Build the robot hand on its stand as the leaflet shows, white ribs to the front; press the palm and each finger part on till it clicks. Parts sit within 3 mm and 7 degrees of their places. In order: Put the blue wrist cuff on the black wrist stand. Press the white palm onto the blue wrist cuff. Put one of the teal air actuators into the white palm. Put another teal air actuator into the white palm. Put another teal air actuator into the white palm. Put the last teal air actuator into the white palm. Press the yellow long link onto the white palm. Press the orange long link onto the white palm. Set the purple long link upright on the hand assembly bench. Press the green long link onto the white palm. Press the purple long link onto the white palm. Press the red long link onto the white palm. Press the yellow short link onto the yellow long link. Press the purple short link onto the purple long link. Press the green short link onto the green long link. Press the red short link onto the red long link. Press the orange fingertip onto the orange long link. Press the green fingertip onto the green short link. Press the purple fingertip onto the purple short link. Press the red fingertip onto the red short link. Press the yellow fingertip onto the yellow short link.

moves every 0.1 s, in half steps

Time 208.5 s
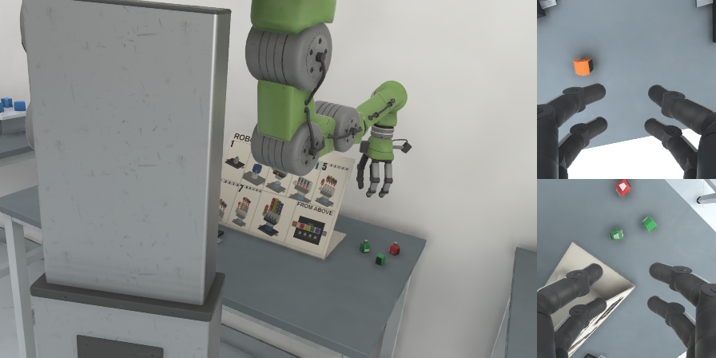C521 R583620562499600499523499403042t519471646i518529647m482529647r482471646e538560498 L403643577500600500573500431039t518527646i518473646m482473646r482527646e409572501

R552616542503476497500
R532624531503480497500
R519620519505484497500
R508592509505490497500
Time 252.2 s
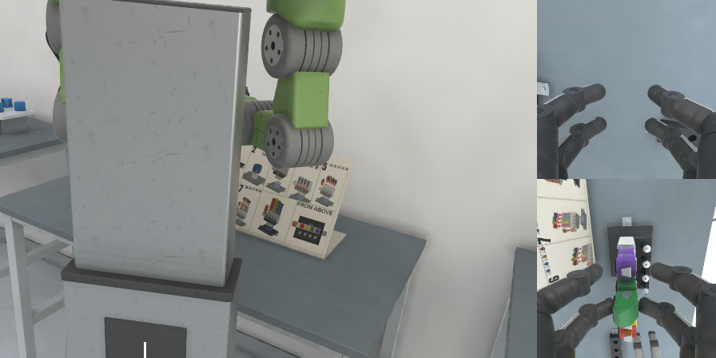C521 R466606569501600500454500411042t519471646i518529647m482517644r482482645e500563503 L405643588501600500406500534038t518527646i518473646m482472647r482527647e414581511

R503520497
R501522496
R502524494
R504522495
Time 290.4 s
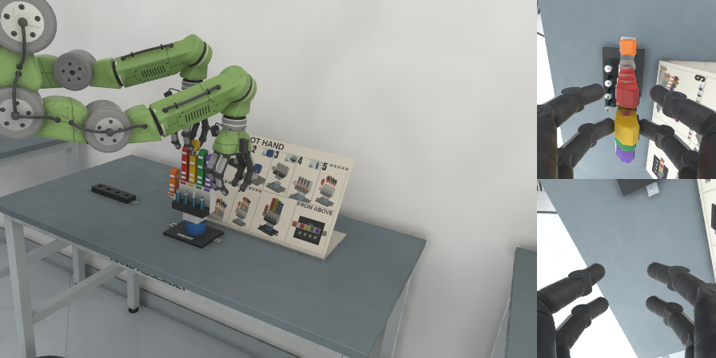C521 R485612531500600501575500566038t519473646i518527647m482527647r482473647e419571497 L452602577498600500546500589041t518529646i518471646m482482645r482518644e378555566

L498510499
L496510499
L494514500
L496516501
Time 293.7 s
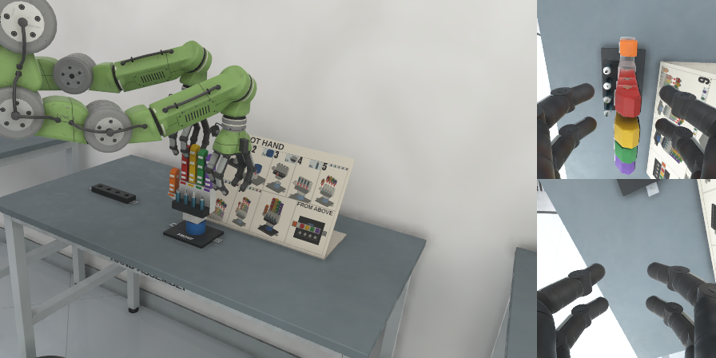C521 R485612531500600501575500566038t519473646i518527647m482527647r482473647e419571497 L452605576498600500546500589060t518538646i518462646m482462647r482538647e378557566

L496464501
L489446503499498497500
L477440507
L451462520496498492500
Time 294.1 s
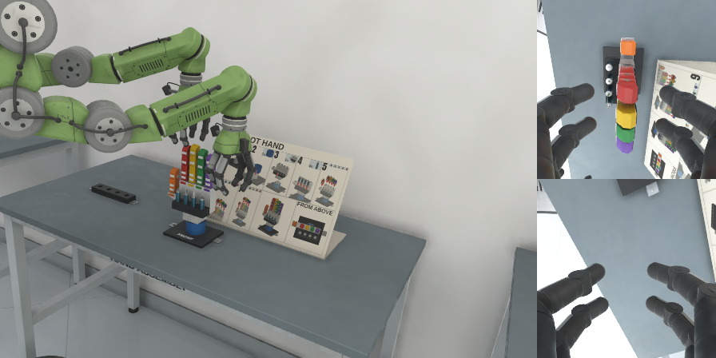C521 R485612531500600501575500566038t519473646i518527647m482527647r482473647e419571497 L451596577500600500545500589060t518538646i518462646m482462647r482538647e376552566

L424496532495498490500
L402522542494498487500
L399528545494498487500
L419526535
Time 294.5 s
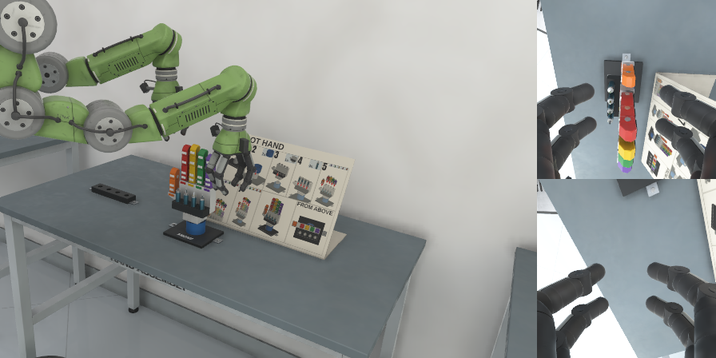C521 R485612531500600501575500566038t519473646i518527647m482527647r482473647e419571497 L434597585509600496544499590060t518538646i518462646m482462647r482538647e358559567

L446518523499500497500
L474510510500500500500
hold
hold
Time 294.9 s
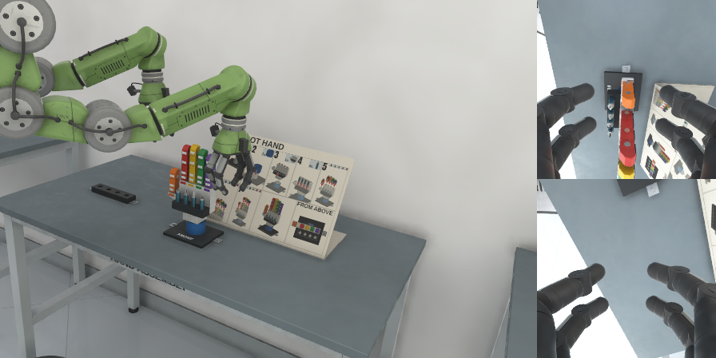C521 R485612531500600501575500566038t519473646i518527647m482527647r482473647e419571497 L427600588511599496543499590060t518538646i518462646m482462647r482538647e351562567

hold
hold
hold
hold
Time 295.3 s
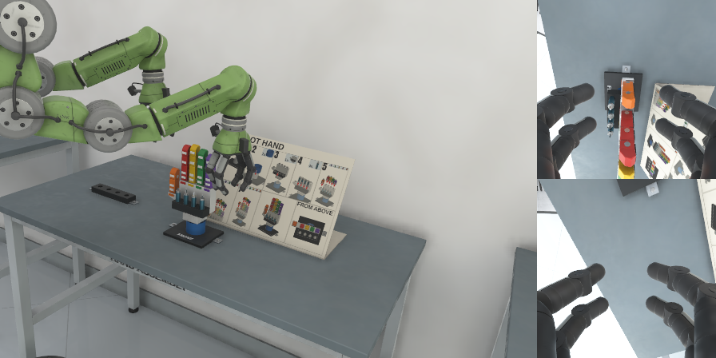C521 R485612531500600501575500566038t519473646i518527647m482527647r482473647e419571497 L427600588511599496543499590060t518538646i518462646m482462647r482538647e351562567

hold
hold
hold
hold
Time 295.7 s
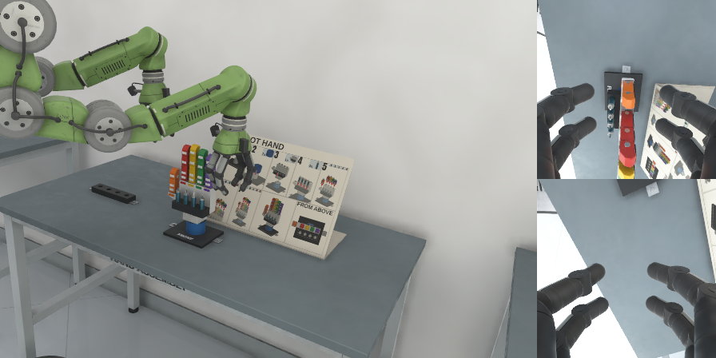C521 R485612531500600501575500566038t519473646i518527647m482527647r482473647e419571497 L427600588510599496543499590060t518538646i518462646m482462647r482538647e351562567

hold
hold
hold
hold
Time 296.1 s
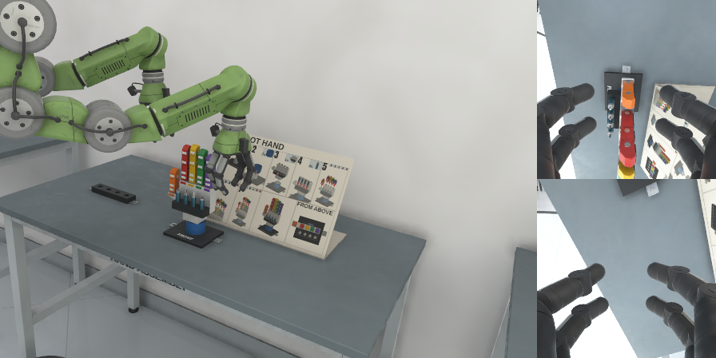C521 R485612531500600501575500566038t519473646i518527647m482527647r482473647e419571497 L427600588510599496543499590060t518538646i518462646m482462647r482538647e351562567

done
